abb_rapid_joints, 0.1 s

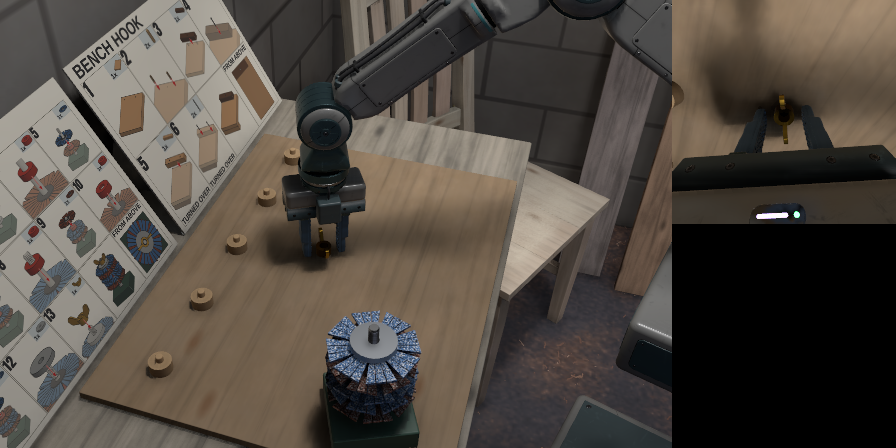R joints -18 51 16 80 -17 51 -98, 597 284 29, 1 -1 -100, -68 -73 0, 40. Torso joints 529. Base. Camera 118 955 767, 43 -63 -65, -82 -57 1
MoveAbsJ [-17.9,50.6,16.5,80.3,-16.9,51.3,-97.8], vmax, fine, tool0;
g_MoveTo 40.2;
Set_torso [528.8];
Set_base [0.0,0.0,0.0];

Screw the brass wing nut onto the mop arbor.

MoveAbsJ [-17.8,50.3,16.5,80.8,-16.9,50.7,-97.8], vmax, fine, tool0;
g_MoveTo 0.2;
Set_base [0.0,0.1,0.0];
